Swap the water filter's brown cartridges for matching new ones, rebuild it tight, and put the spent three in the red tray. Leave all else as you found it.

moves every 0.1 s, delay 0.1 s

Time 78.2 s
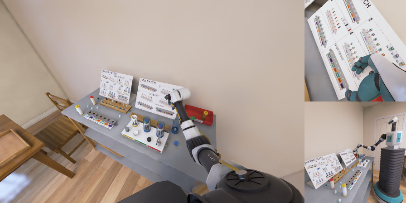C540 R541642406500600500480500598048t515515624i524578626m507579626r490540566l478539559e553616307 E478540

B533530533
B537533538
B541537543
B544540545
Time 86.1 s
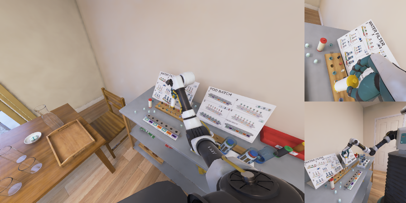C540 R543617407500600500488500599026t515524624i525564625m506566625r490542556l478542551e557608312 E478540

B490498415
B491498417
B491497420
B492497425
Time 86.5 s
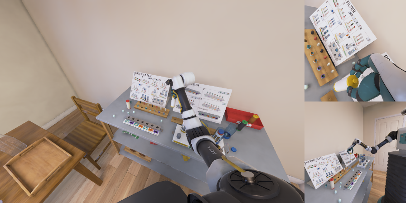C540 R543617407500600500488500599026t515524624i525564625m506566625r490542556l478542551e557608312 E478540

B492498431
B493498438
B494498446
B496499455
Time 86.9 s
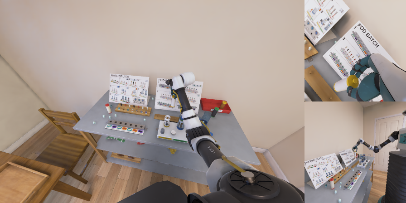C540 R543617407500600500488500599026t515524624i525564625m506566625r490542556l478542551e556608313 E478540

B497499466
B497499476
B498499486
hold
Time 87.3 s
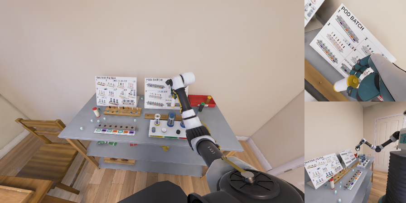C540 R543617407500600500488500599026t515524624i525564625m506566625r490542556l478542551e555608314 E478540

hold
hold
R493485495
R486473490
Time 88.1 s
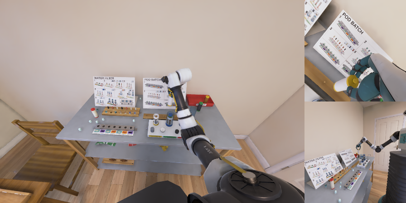C540 R531609400500600500488500599026t516524624i524564625m506565625r490542556l478542551e541611313 E478540

R449500471
R453504472
R465514478
R478522486
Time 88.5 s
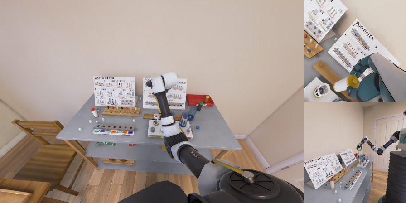C540 R512610389500600500488500599027t516524624i523564625m506565625r490542556l478542551e524616306 E478540

R490519493
hold
hold
R499498499
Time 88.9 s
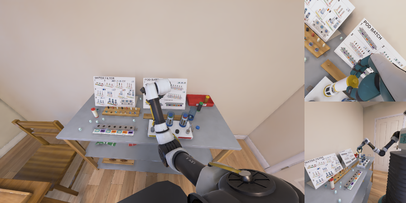C540 R508617387500600500488500599027t516524624i523564625m506565625r490542556l478542551e522618302 E478540

Rt501520495
R499500496503497500500
R501504492507493501500
R503508488511489502500
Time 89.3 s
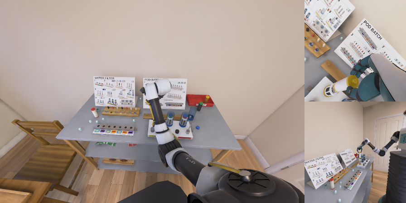C540 R508617386500600502485498599027t516523624i523564625m506565625r490542556l478542551e524620300 E478540

R504510487512488502500
R503507489510490501500
R501503494
R499499498502498500500
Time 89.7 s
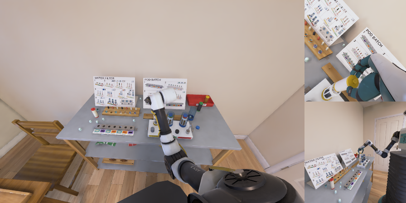C540 R510621383497599516472484595027t516523624i523564625m506565625r490542556l478542551e530627292 E478540

R498499499
hold
hold
Rt500520495
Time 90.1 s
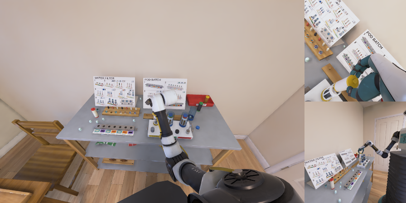C540 R510621383497599517471483594027t516523624i523564625m506565625r490542556l478542551e531627292 E478540

R500498498
R500498498
hold
Ri499491498
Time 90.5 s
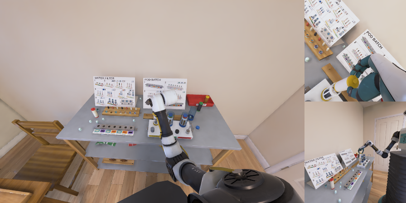C540 R510621383497599517471483594027t514523624i523564625m506565625r490542556l478542551e531627292 E478540

hold
hold
R500500498
R499502498
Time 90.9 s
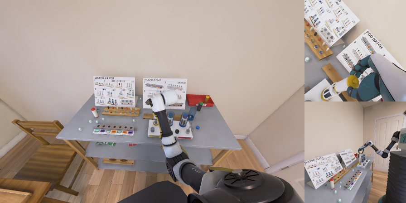C540 R510621383497599517471483594027t514523624i524564626m506566626r490542556l478542551e531627292 E478540

R499503498
R499503498
R500502497
R500502496
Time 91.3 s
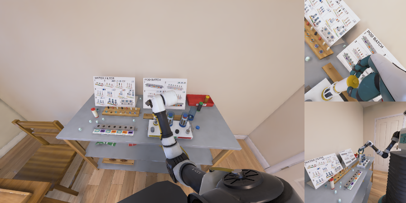C540 R510623382497599517471483594027t514523624i524564626m506566626r490542556l478542551e531628291 E478540

R500501496t503521495
R499501499498500500500
R498501502496500499500
R498501505495500498500
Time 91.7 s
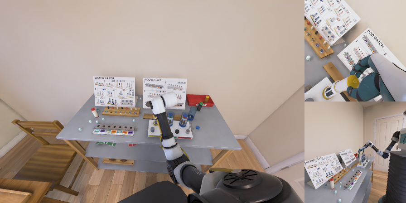C540 R510624382497599515471485594026t515524624i524564626m506566626r490542556l478542551e531628291 E478540

R497501505495500498500
R497500505495500498500
R497500505495500498500
R498500505495500498500
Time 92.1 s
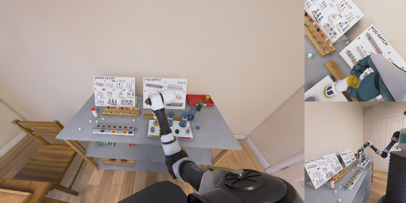C540 R509625384499600508471492595026t515524624i524564626m506566626r490542556l478542551e529625295 E478540

R498501505494500499500
R498501504495500499500
R498503502
R499504499
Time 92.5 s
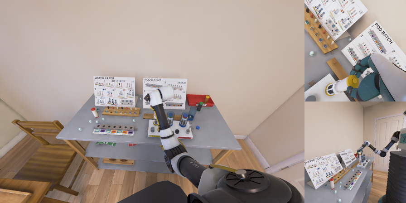C540 R509626386501600501471500596026t515524624i524564626m506566626r490542556l478542551e528622299 E478540

R499505498
R500504498
R499504498
R499504499
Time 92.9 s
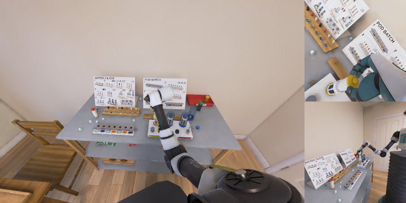C540 R509629386501600501471500596026t515524624i524564626m506566626r490542556l478542551e529623298 E478540

R499504499
R500505499
R500505498
R499505498
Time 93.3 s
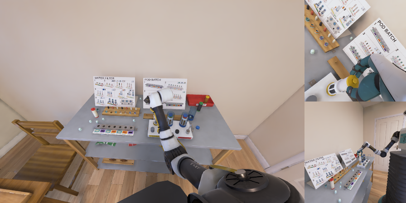C540 R509631386501600501471500596026t515524624i524564626m506566626r490542556l478542551e529624296 E478540

R499504498
R499504499
R499504499t501520495i499490497m500491497
R500504499
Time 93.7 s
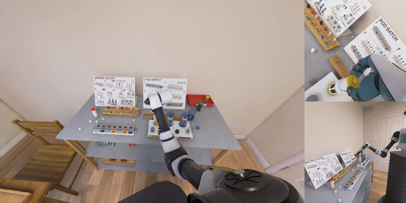C540 R509634386501600501471500596026t515524624i524564626m506566626r490542556l478542551e529625296 E478540

R500503498
R500496499
hold
R499494499
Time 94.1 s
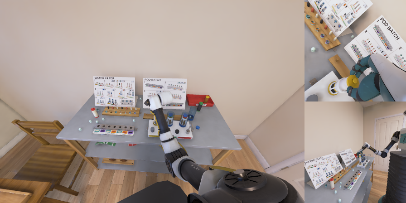C540 R509634386501600501471500596026t515524624i524564626m507566626r490542556l478542551e529625296 E478540

hold
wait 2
R500497498
R501495498
R501495498500501500500
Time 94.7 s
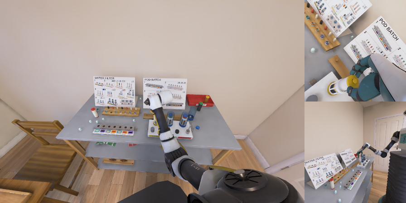C540 R509634386501600501471500596026t515524624i524564626m507566626r490542556l478542551e530625296 E478540

R500496499
R499499499
R499501499
R499504498t503520495
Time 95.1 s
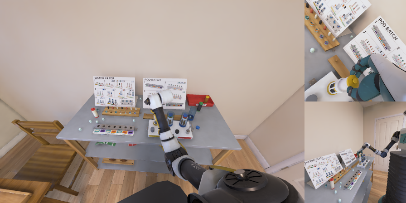C540 R509634386501600501471500596026t515524624i524564626m507566626r490542556l478542551e530625296 E478540

R500504498
R500505499
R500504499
R499505499
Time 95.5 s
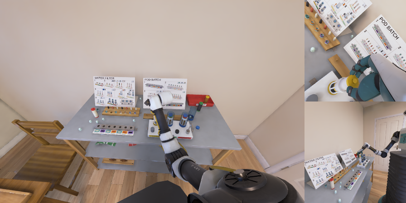C540 R509636386501600500471500596026t515524624i524564626m507566626r490542556l478542551e530625295 E478540

R499504498
R499505498
R499504498
R499504499
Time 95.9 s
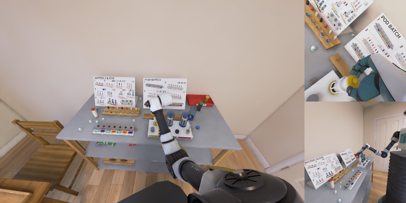C540 R509639386501600500471500596026t515524624i524564626m507566626r490542556l478542551e530626294 E478540

R500504499
R500505499
R500505499
R499505498
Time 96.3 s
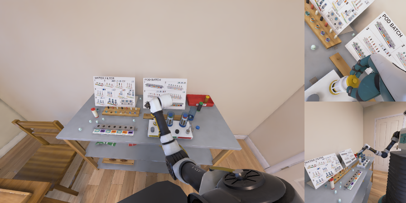C540 R509641386501600501471500596026t515524624i524564626m507566626r490542556l478542551e531627293 E478540

R499504498
R499504498
R499504499
R499504499
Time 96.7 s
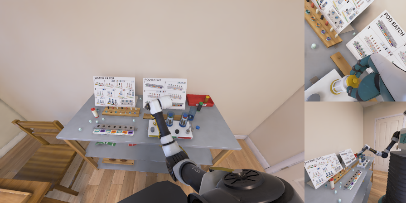C540 R509643386501600500471500596026t515524624i524564626m507566626r490542556l478542551e531627292 E478540

R500504499
R500502499
hold
R499498499
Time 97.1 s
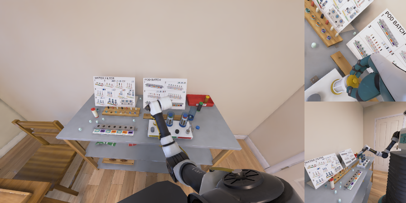C540 R509645386501600501471500596026t515524624i524564626m507566626r490542556l478542551e531627292 E478540

hold
hold
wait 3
R500498498500499500500t501511497i499494498m500495498
Rt500501500i500499500m500499500
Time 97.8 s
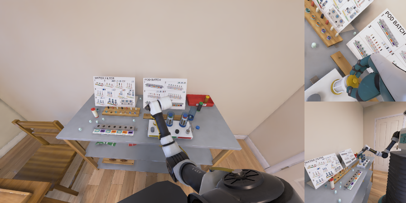C540 R509645386501600500471500596027t515524624i524564626m507566626r490542556l478542551e531627292 E478540

R500498498500499500500t500498500i500502500m500502500
R499495499t500497500i500504500m500504500
R499482499t500492500i500512500m500511500r500499502l500499501
R501467499t500491499i499513499m500511499r500499504l501498503
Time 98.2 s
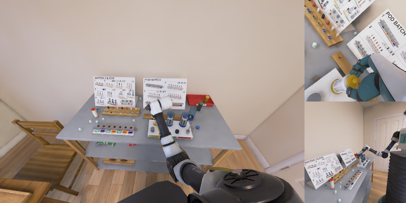C540 R509644386501600500470500595033t515520625i525567626m507569626r490542556l478542551e531627292 E478540

R509455498501499500500t500496500i499509500l501498506
R520454497500496500500i499503500m500502500r500499506
R535462497500493500500t500502500r500499505
R546476496499490500500i500499500r500499505l500500502
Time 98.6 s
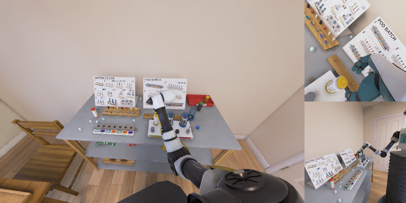C540 R514628386501600501467499594049t515515624i524579626m507578625r490541562l479540557e539623299 E478540

R554489495500488500500r500500502l500500502
R556495495500487500500r500500502
R555498494500487501500
R553498494499487501500
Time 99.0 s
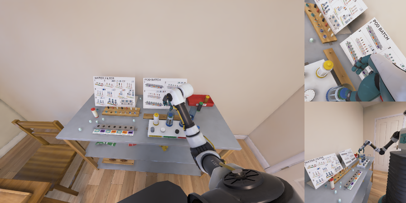C540 R535624385501600501452500588047t515516624i524578626m507578626r490540566l479540559e573616298 E478540

R553498494499487501500l500499501
R554499495499487501500
R554501495500488501500
R555505495500488500500
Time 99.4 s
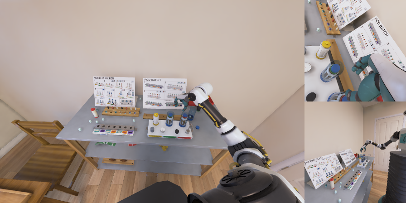C540 R556625383500600500437500578047t515516624i524578626m507578626r490540566l478539560e603593292 E478540

R553511496500488500500
R550518496500488500500
R546526497500489501500
R542533497500490500500
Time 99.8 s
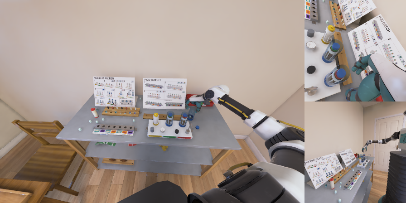C540 R577631382500600500426500567047t515516624i524578626m507578626r490540566l478539560e612576289 E478540

R537539496500492500500
R531543496500493500500
R525547497500494500500
R517549497500495500500
